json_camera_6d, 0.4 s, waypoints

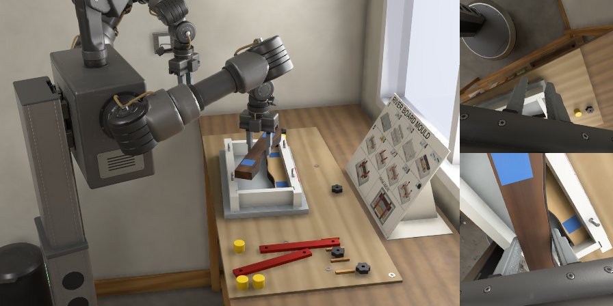R 91 -11 1943, 3 89 45, 93 13 -33, 48. L -147 -211 2121, 4 89 45, 56 -39 73, 29. Base. Camera 1904, -4 -89 -45
{"right": {"position": [0.091, -0.011, 1.943], "rotation": [0.356, -0.427, 0.831, 0.934, 0.130, -0.333], "gripper": 0.048}, "left": {"position": [-0.147, -0.211, 2.121], "rotation": [-0.829, -0.225, 0.512, 0.558, -0.393, 0.731], "gripper": 0.029}, "base": [0.000, 0.000, 0.000]}

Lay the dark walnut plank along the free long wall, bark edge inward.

{"right": {"position": [0.075, -0.054, 2.019], "rotation": [-0.046, -0.451, 0.891, 0.998, -0.058, 0.022], "gripper": 0.038}, "left": {"position": [-0.147, -0.211, 2.121], "rotation": [-0.829, -0.224, 0.512, 0.558, -0.393, 0.731], "gripper": 0.029}, "base": [0.000, 0.000, 0.000]}
